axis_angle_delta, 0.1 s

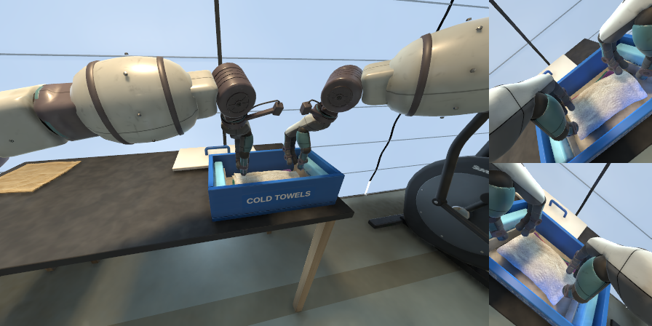R 723 -288 143, -11 -1 -99, 98 15 -11, 27, tips 21 34 153, 30 82 155, 6 82 155. L 728 -107 143, -12 0 -99, -98 16 12, 28, tips 21 -34 153, 30 -82 155, 6 -82 154. Base. Head -11 29. Camera 275 -18 407, 86 -17 -48, -20 -98 0

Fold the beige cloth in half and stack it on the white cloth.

right position: 0.3 -0.3 2.1; rotation: 0.02 -1.00 0.00 4.5; gripper: 2.9; thumb: 0.0 -0.1 0.0; index: 0.0 0.0 0.0; middle: 0.0 0.0 0.0
left position: 0.4 0.4 2.1; rotation: -0.01 -1.00 -0.09 5.2; gripper: 2.9; thumb: 0.0 0.0 0.0; index: 0.0 0.0 0.0; middle: 0.0 0.0 0.0
base: 0.0 0.0 0.0
head: -0.1 0.0
